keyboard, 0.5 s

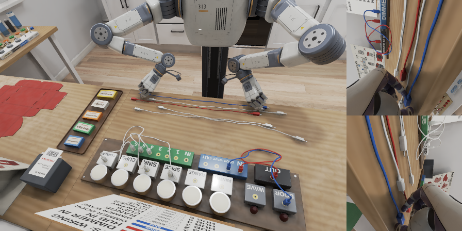R -241 672 756, -69 69 19, -27 0 -96, 13, tips 15 27 124, 15 67 125, 7 44 74, -10 40 66, -21 39 59. L 333 671 600, 70 69 -20, 27 0 96, 11, tips 15 -28 124, 15 -65 126, 6 -43 74, -10 -40 66, -21 -39 60. Base. Camera 1485, -9 75 65, 99 12 0

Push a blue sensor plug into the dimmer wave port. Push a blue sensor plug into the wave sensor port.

R> f1 x13 thumb 0 7 0 index 1 -8 0 L> f1 s2 x11 thumb 0 -5 0 index 1 8 0
